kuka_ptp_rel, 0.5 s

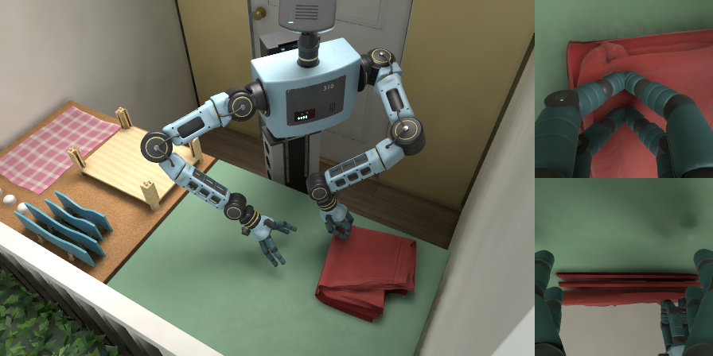R joints 26 84 -80 125 -152 8 110, 344 -206 46, 43 56 -70, -79 61 0, 112, tips 19 -66 131, 19 66 131, -19 66 131, -19 -66 131. L joints 79 -2 -116 93 -115 90 156, 373 1 59, 27 35 -90, 54 71 45, 0, tips 19 4 133, 19 -5 131, -19 -4 132, -19 6 133. Torso joints 745. Base. Camera 1121 -461 1282, -65 18 -74, 33 94 -6

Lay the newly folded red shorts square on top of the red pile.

R: GRIP(111.2)
L: PTP_REL {A1 1.43, A2 1.10, A3 1.37, A4 2.49, A5 0.91, A6 0.97, A7 0.28}
L: SET_thumb({thumb_x 0.0, thumb_y 7.6, thumb_z 5.7})
L: SET_index({index_x 0.0, index_y -7.2, index_z 6.9})
L: SET_middle({middle_x 0.0, middle_y -7.8, middle_z 7.6})
L: SET_ring({ring_x 0.0, ring_y 8.0, ring_z 7.8})
